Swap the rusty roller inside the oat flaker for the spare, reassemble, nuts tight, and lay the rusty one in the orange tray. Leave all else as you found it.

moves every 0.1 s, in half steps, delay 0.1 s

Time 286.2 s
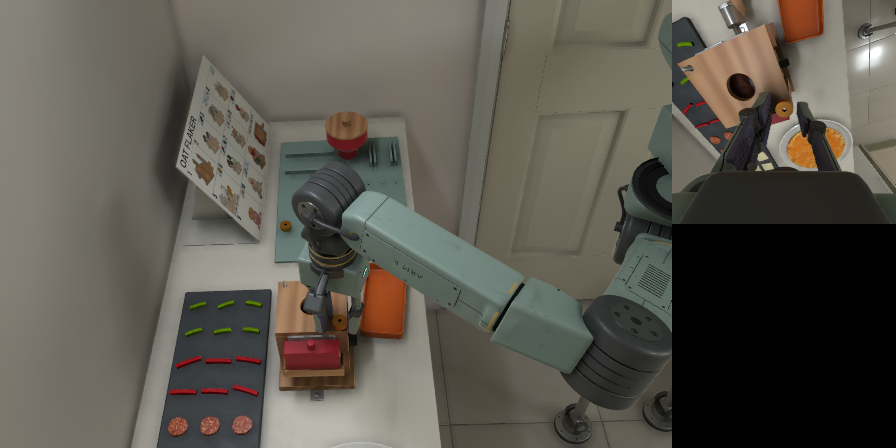C546 R491705397500600500584500446036e567663351

R500500500500624500500
R500502500500628500500e492522496
R500500500500628500500e498502501
R500500500500626500500e502500499
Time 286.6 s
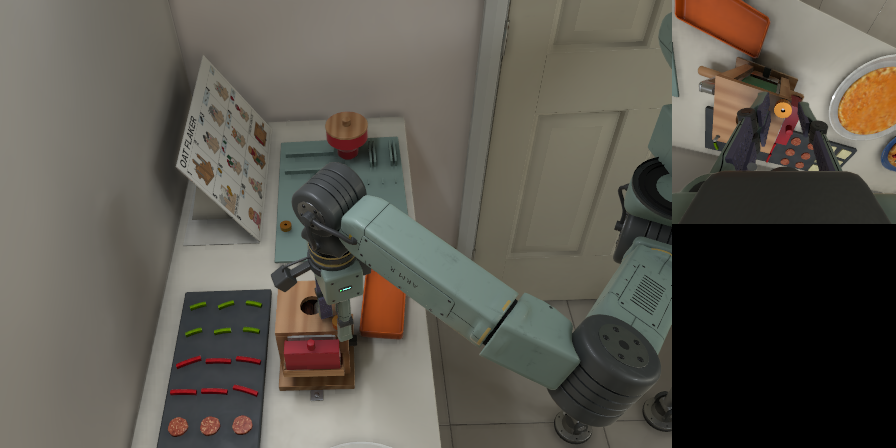C546 R491705396500600500512500401036e565668350

R500500500500628500500e503494501
R500500500500628500500
R500498500500628500500e501494502
R500500500500626500500
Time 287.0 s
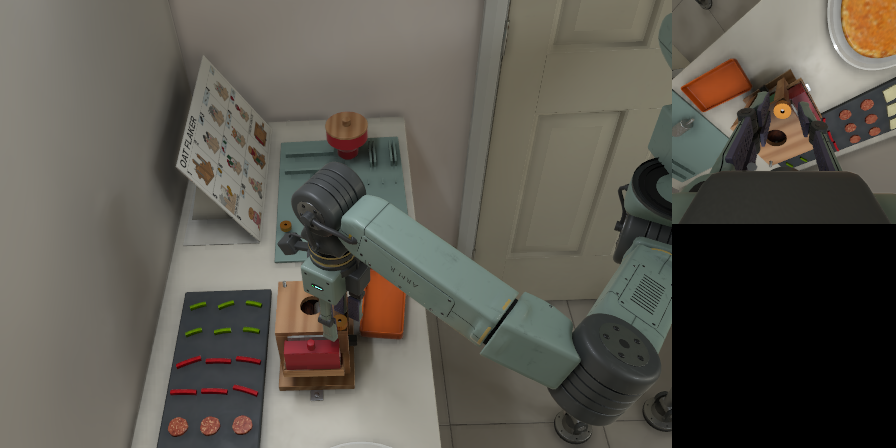C546 R491705397500600500429500429036e565668350

R500500500498626501500e497506499
R501502502500626500500e502498499
R500500500500626500500
R500500500500626500500e504492501
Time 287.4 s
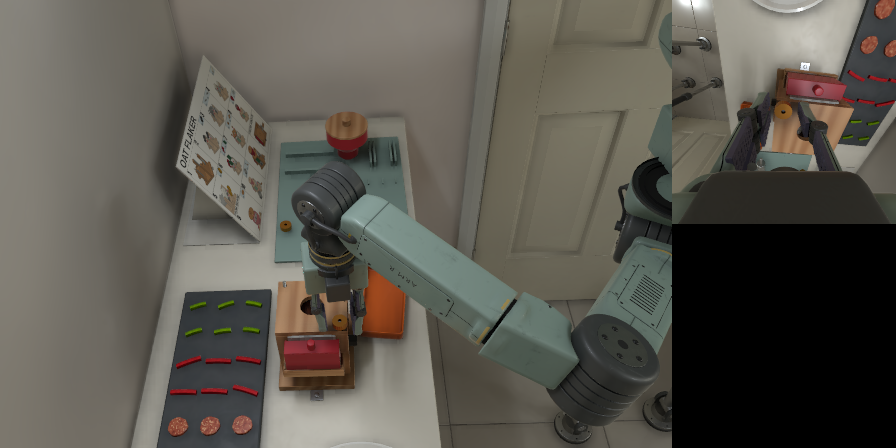C546 R492705397500600500401500510036e565668350

R500500500500626500500e504498499
R500500500500626500500e500500500
R500500500500630500500e500500500
R500500500500626500464
